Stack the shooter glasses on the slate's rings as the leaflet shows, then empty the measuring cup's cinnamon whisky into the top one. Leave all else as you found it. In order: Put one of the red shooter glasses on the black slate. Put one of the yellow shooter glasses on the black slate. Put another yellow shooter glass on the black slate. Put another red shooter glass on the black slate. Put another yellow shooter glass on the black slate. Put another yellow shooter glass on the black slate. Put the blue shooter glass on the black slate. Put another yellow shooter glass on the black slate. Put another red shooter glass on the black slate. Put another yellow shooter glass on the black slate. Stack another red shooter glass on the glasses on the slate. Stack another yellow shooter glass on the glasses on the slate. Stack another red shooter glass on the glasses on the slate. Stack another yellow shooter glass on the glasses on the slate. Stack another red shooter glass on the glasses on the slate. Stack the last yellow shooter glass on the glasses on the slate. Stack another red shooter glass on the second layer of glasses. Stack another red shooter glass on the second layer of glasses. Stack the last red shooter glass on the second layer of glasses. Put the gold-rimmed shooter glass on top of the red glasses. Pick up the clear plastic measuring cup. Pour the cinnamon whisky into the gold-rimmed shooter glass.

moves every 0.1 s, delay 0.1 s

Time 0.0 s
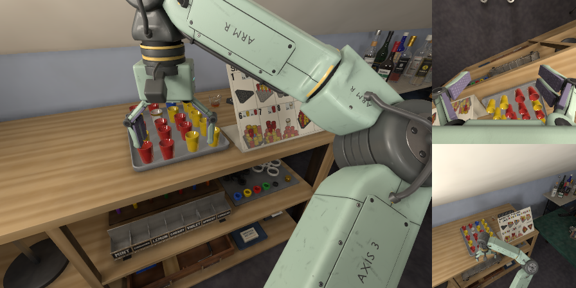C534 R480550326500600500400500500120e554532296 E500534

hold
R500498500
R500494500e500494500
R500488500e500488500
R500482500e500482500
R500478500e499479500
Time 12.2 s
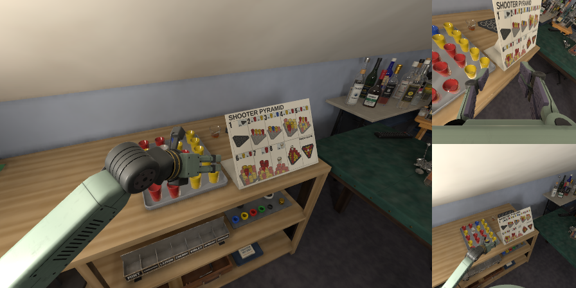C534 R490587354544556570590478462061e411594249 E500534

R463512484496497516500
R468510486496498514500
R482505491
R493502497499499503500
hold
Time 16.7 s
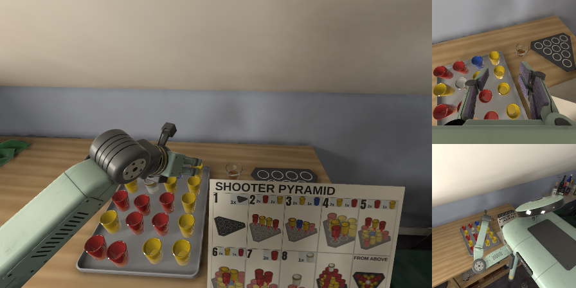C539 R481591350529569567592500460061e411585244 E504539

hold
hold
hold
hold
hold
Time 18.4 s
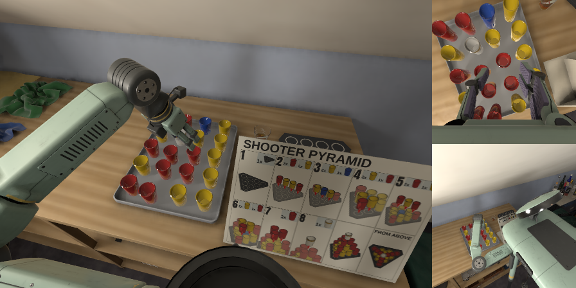C548 R474601347519593530586499449061e414569257 E512548

R467519488491497506500
R474517489493498504500
R482514492496499502500
R490508496
R496503498499500501500
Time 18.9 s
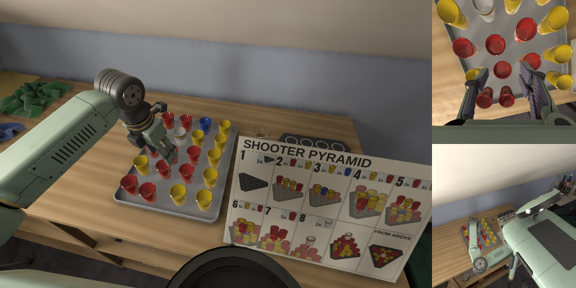C548 R458611342509598516589499454061e414568252 E512548

hold
hold
R501508501
R502516501
R502523501
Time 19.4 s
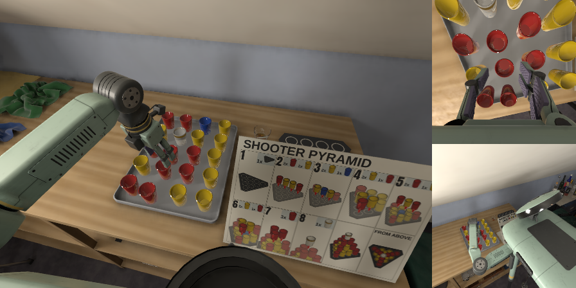C548 R457613341508598515589500454061e414569252 E512548

R501524500501499500500
R500521500
R499515500
R500508500
R500503500
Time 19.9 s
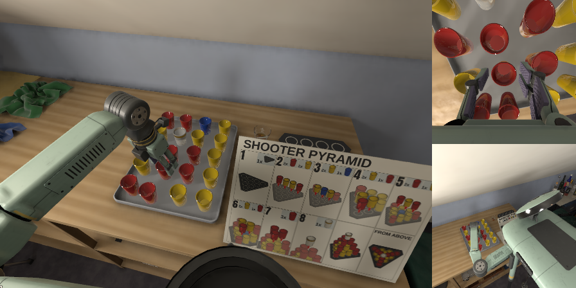C548 R458624341508598516589500454061e414574251 E512548

hold
hold
R500500500500500500479
hold
hold
hold
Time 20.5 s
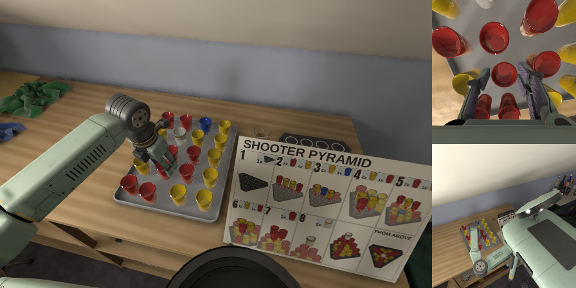C548 R458624341508598516589500454052e414575251 E512548

hold
hold
hold
R500500500500500500492
R500495500
R500486500
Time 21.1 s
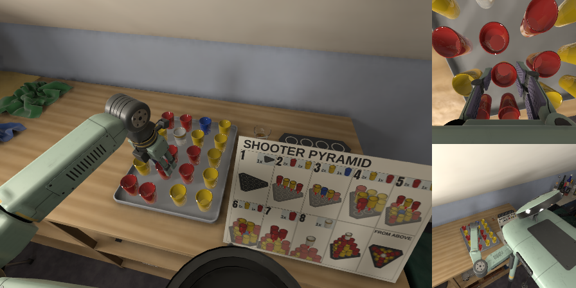C548 R458624341508598516589500454046e414574251 E512548

R500475500
R501465500
R505458501500501500500
R512454503499503500500
R524461504499507500500
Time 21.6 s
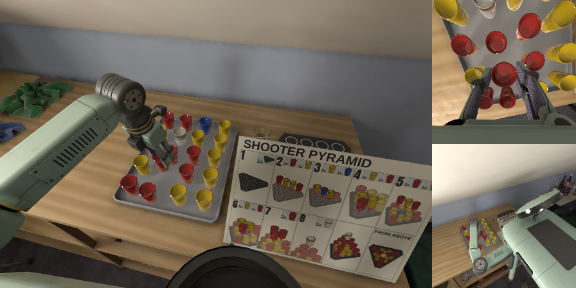C548 R458613341508598516589500454046e414567252 E512548

R541475505500512500500
R552486505500513500500e508491535
R554491503500511500500e510491536
R555491501500508500500e512490537
R556491501500506500500e514487537
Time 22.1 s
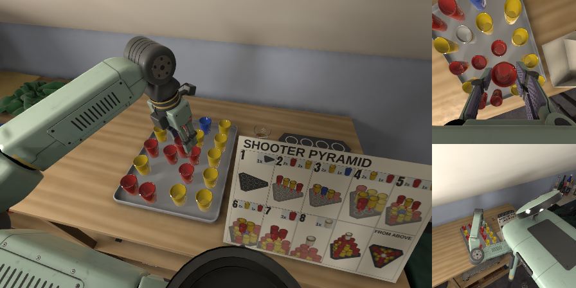C548 R479597344510599514579500439046e418558267 E512548

R555494503500504499500
R556496505500503499500
R554499508
R553503511
R554507515501501499500
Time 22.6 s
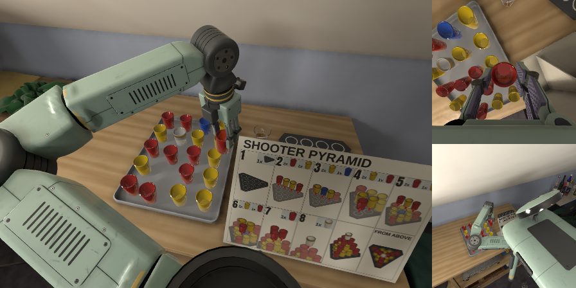C548 R508595346511599513575500433046e428551288 E512548

R551510518
R549513520
R547516522500500500500
R547519524
R545520525501501499500
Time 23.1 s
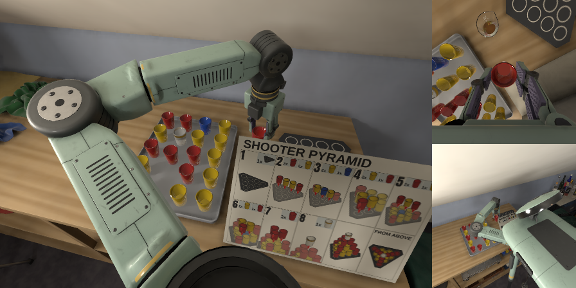C548 R536600355511599512574500433046e447548310 E512548

R543521526
R542522528501501499500
R540523528501501500500
R534521525501501500500
R527518521
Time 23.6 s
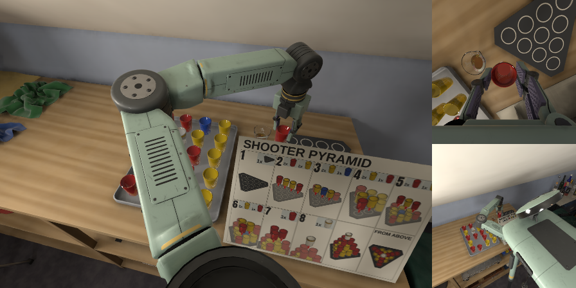C548 R556610367512599512573500432046e469553325 E512548

R520514517
R513510512501501500500
hold
hold
hold
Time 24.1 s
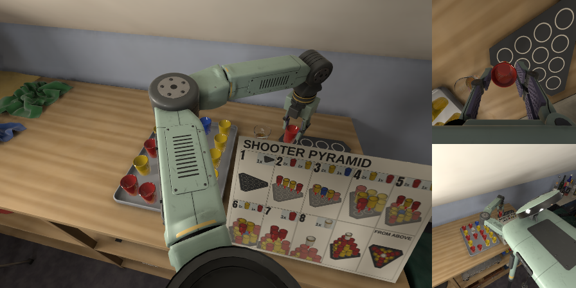C548 R568618376511599513572501430046e480557330 E512548

hold
R505502505
R510504509499500499500
R513507511
R512509510
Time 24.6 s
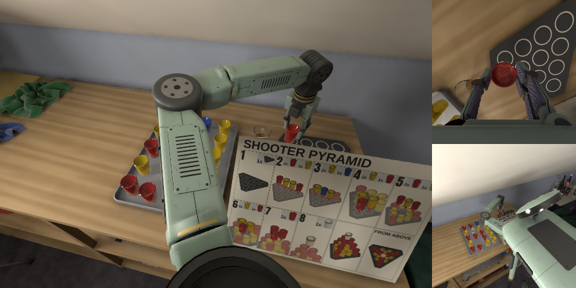C548 R570619378512599512572500431046e482558330 E512548

R508509506
R503508502
R500505501
R500504500
hold
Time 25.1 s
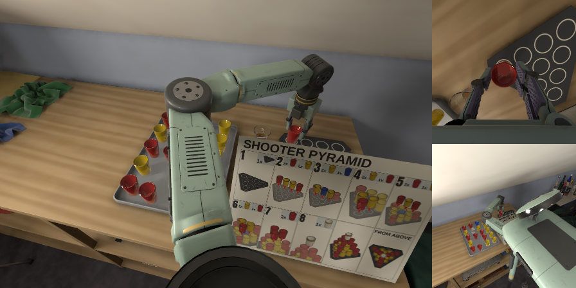C548 R574623381512598512572500430046e486561332 E512548

hold
R500502500500500500511
hold
hold
hold
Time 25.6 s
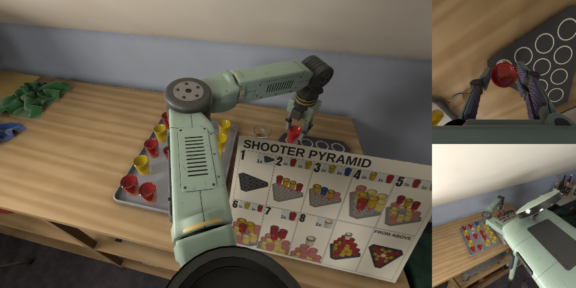C548 R574624381512598513572500431052e486561332 E512548

R500499500
hold
R499495500
R498487499
R494479498
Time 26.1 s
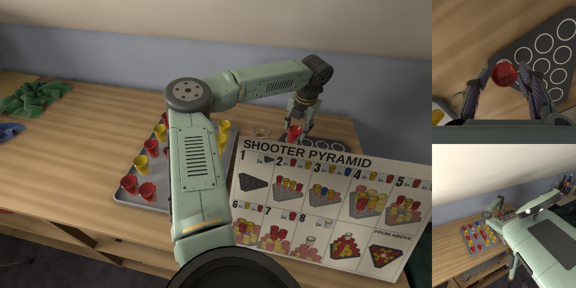C548 R573622381512598513572500431057e486560332 E512548

R488475496502499498500
R482479496505497495500
R476488496509494492500e456500486
R474497496511493490500e452505483
R474502496512493489500
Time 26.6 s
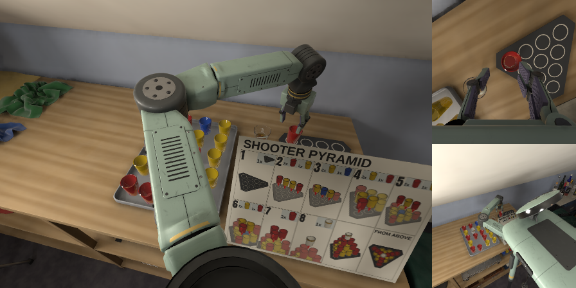C548 R566613379518596521575500434057e474556328 E512548

R470503495512493490500
R463506492512494491500
R456507491508497494500
R451506491501501499500
R448502493495504504500
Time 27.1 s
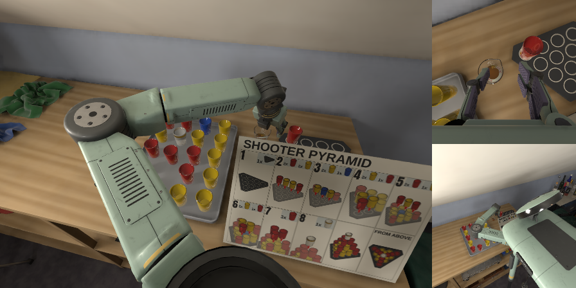C548 R548615376530586542582500442057e447560314 E512548

R448497493491507506500
R449492494490507507500
R449490495491506507500
R452491496494504505500
R457494497496503503500
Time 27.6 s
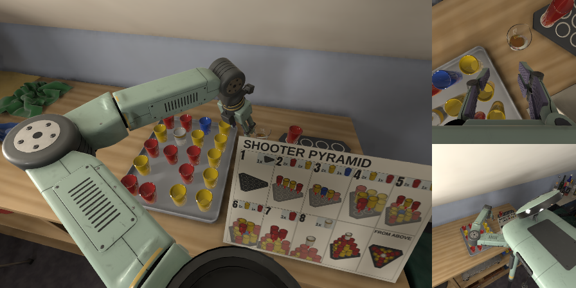C548 R518612372525593528575500434057e434558300 E512548

R465498498
R473500499
R482501499
R491500499
hold
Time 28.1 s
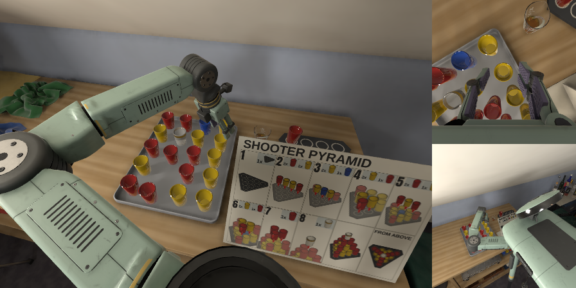C548 R504612371524594525574499433057e427559290 E512548

hold
hold
hold
R501509501501500500504
R501518501
R501523501500501501500
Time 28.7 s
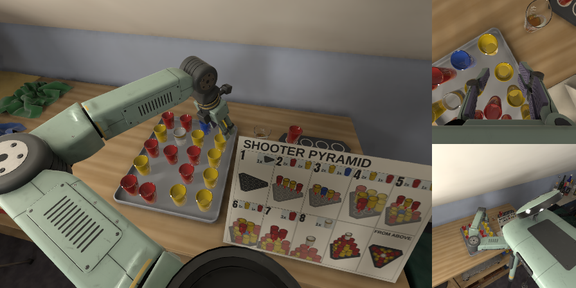C548 R504614371523594526574500433060e427560290 E512548

R500524500
R500522500500500500500
R500517500
R500509500
hold
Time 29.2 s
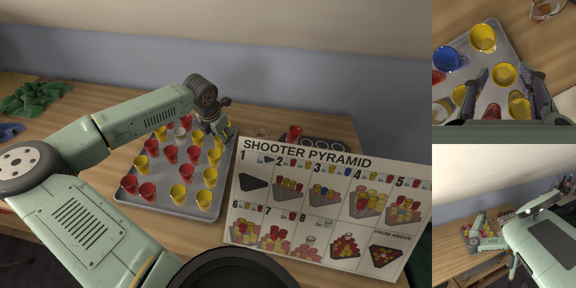C548 R504624371523594525574500432061e427565291 E512548

hold
R500500500500500500479
hold
hold
hold
hold
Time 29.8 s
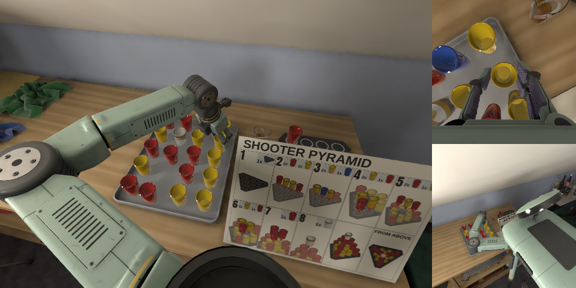C548 R504625371523594525574500432047e427565291 E512548

hold
R500498500500500500492
R500491500
R500482500
R500471500
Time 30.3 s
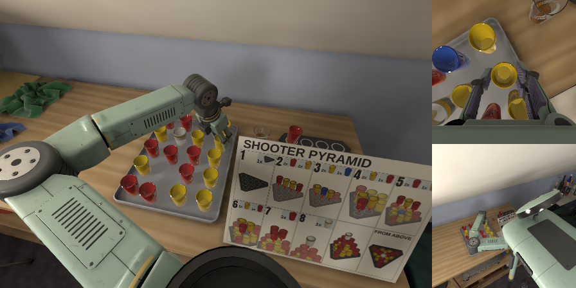C548 R504623371523594525574500432046e427564291 E512548

R502464499
R511460498
R522462497500501500500
R536473496500504500500
R546485493500506500500
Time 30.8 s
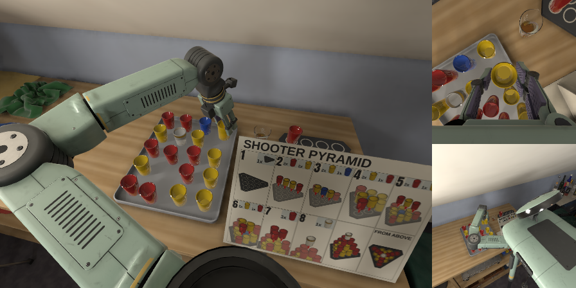C548 R508606370523594525573500432046e429555292 E512548

R551494491
R552494490500502500500
R553495489500499500500e528491527
R552497490500496500500
R553501492500494499500
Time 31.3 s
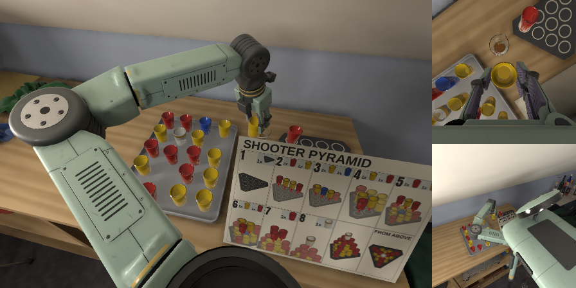C548 R534600366524594524570500428046e442549306 E512548

R553504494501493499500
R552509496501493500500
R550512498500494500500
R551516500500494499500
R549518504500495499500
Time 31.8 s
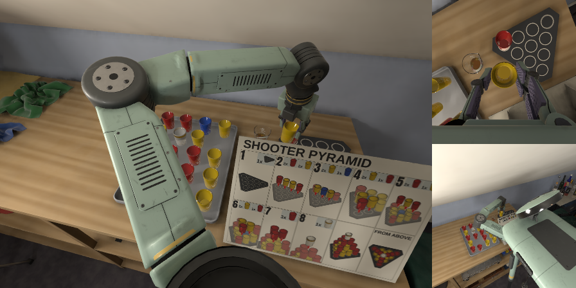C548 R562604363521594526578501437046e463544320 E512548

R548520507500496499500
R546521509501497500500
R540519511501497500500
R534516512
R526513512
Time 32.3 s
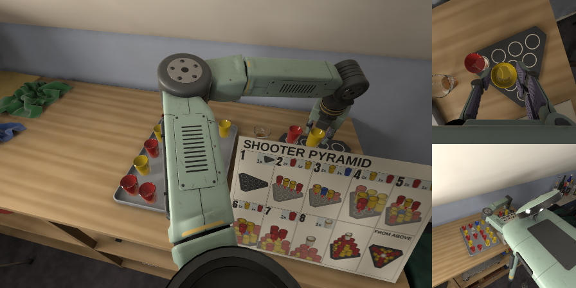C548 R586614366518594528582501443046e487548329 E512548

R519511510
R510505506
hold
hold
hold
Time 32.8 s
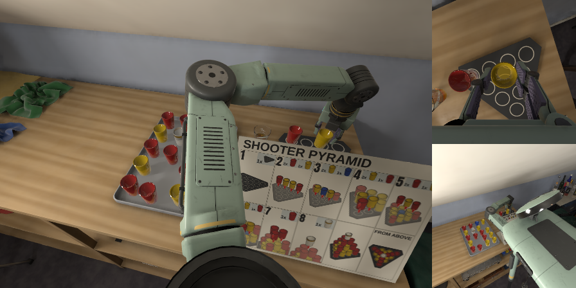C548 R595618370519594528583501444046e496552332 E512548

hold
R506502504
R512504508500499500500
R515507510
R513508510
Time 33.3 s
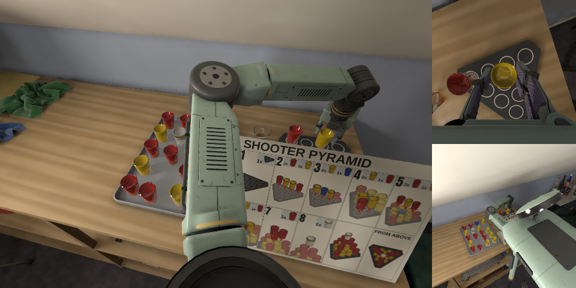C548 R598619372519594528583500444046e499553332 E512548

R508507506500500499500
R503507502
R500506500
R499504500
R500502500
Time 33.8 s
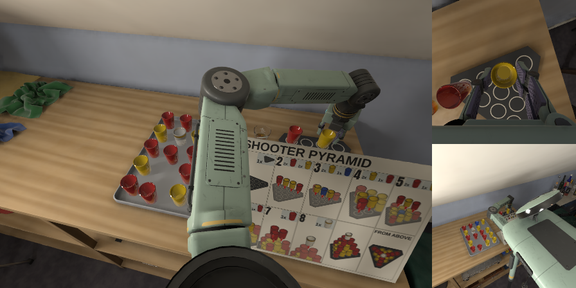C548 R601623375519594528583500444046e503556333 E512548

hold
hold
R500501500500500500510
hold
R500500500
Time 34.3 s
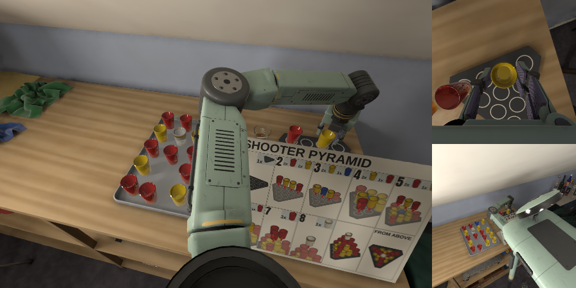C548 R601624375519594528583500444048e503556333 E512548

hold
R499495499
R498487498
R494479496500501500500
R489474494500503500500
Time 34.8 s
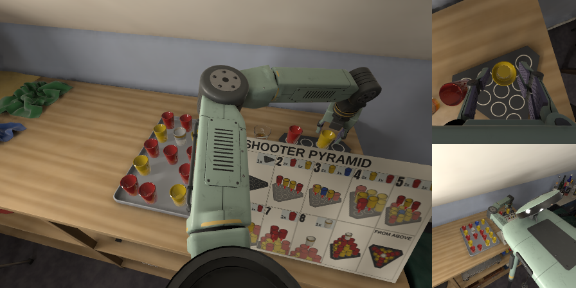C548 R601620374519594528583500444057e503555332 E512548

R479478493503507498500
R467488492507509494500
R457497491509511492500
R452503491508510492500
R449505491506510494500
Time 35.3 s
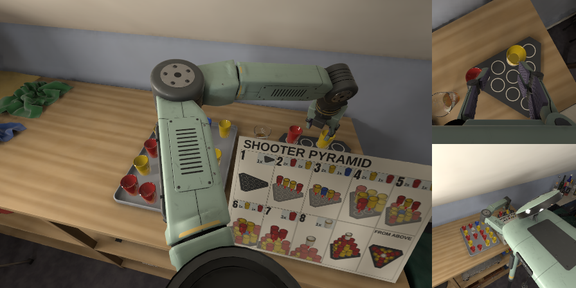C548 R588613370529589534575500434056e482550329 E512548

R448507490503510497500
R449506490500511500500
R448504490498512502500
R447502490496512504500
R447500490496511505500
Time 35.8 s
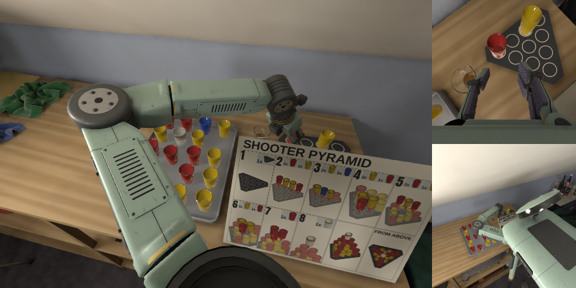C548 R558615365540586530560500420056e451554315 E512548

R447498489496511506500
R448496488496511506500
R447495488496510506500
R447494489496509506500
R449495489497508505500
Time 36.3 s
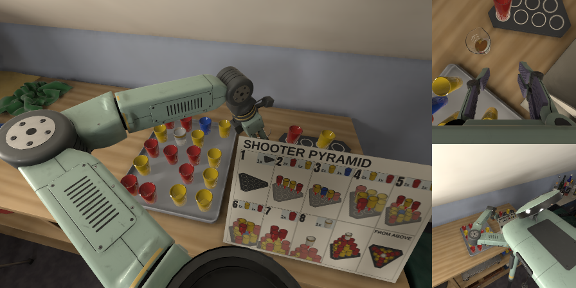C548 R530613358536592518543501410056e434555299 E512548

R448495490498508504500
R450497491498507503500
R456498493498505502500
R463500495499504501500
R471502497499503501500
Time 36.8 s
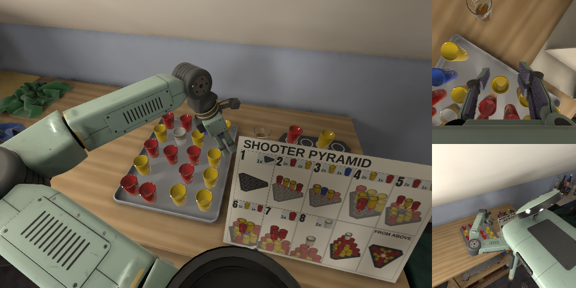C548 R505611353533594512532500405056e423558282 E512548

R482502499
R491501500
R498500500
hold
hold
R500508501500501500504
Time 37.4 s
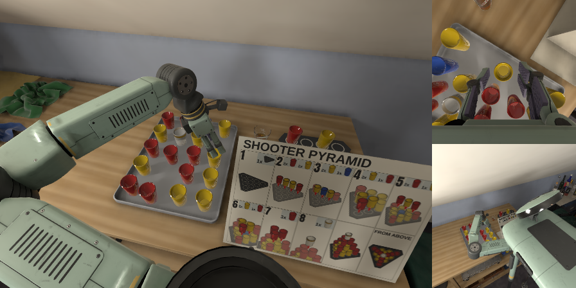C548 R498612353533594510531500405056e421559277 E512548

R500517501
R500523501
R500524500501500501500
R500521500
R500516500500500500500
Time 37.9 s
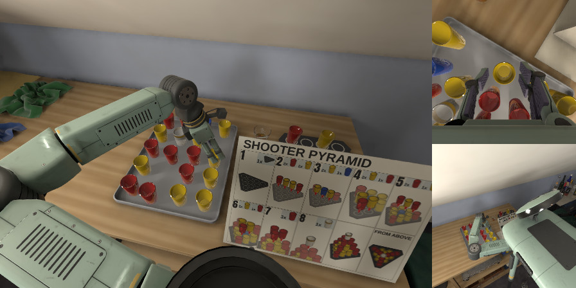C548 R498620353533594510530500404060e420563277 E512548

R500509500
hold
hold
hold
R500500500500500500479
hold
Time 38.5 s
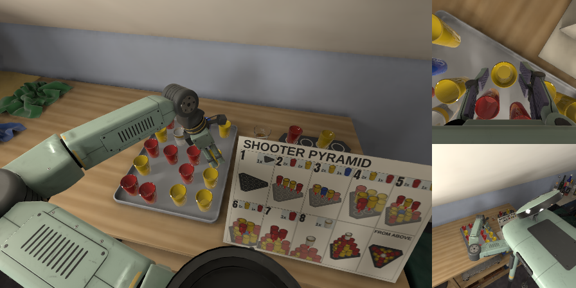C548 R498625353533594510530500404060e420565278 E512548

hold
hold
hold
hold
hold
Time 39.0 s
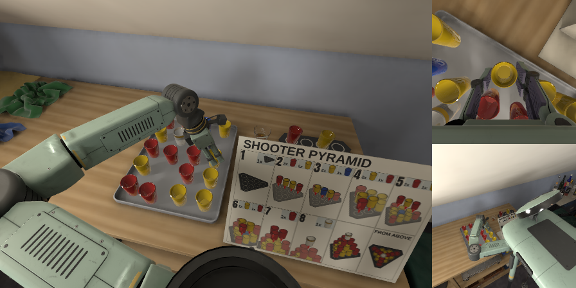C548 R498625353533594510530500404047e420565278 E512548

R500500500500500500492
R500495500
R500486500
R500475500
R501465500
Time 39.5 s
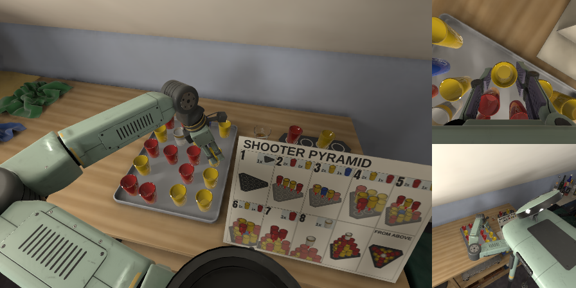C548 R498622353533594510530500404046e420564277 E512548

R510462501500501500500
R524464503500504500500
R538475504500507500500
R548487504500508500500
R555495504500507500500
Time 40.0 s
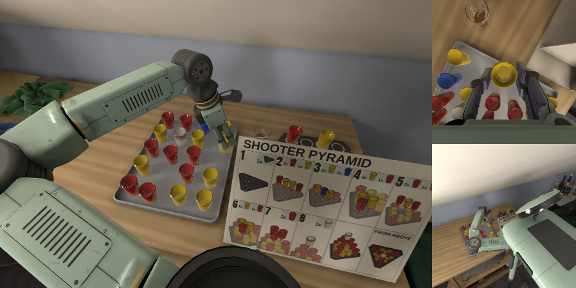C548 R507605354533594509525500403046e424555284 E512548

R556498503500505500500
R556499503500504500500
R556500504500503499500
R554503506501502499500
R554506507501502499500
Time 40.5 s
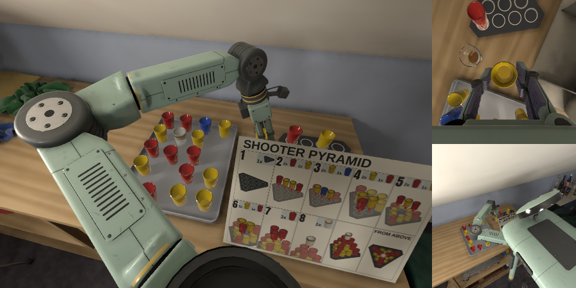C548 R536604356533594505515500401046e440551305 E512548

R555508508
R554511509500501500500
R551514511501501500500
R550516514501502499500
R545517517
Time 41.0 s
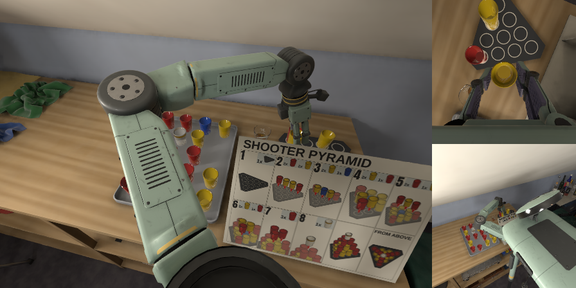C548 R567610361533594504512500401046e462551321 E512548

R540517518
R531516517501501500500
R522513515
R513509511
R505504506
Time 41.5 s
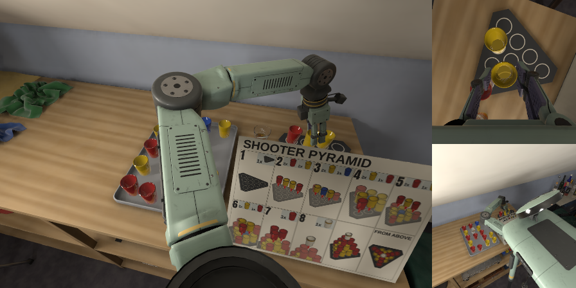C548 R585618369533594503510500400046e481557330 E512548

R500501502
hold
hold
hold
R502501508
R504503515
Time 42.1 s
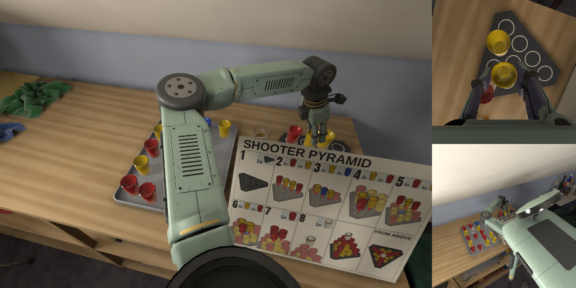C548 R585618370534594504510501401046e482558330 E512548

R505507518499500499500
R504509517
R503508511
R501507504
R500506500
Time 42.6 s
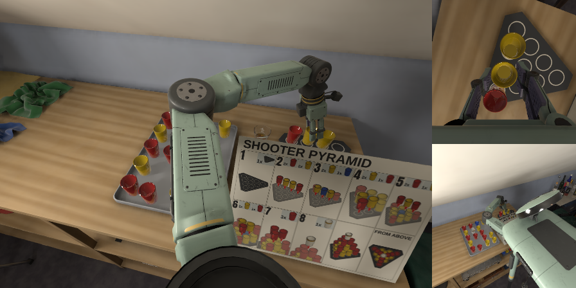C548 R587622378534594503510499401046e487561332 E512548

R499504499
R500502500
hold
hold
hold
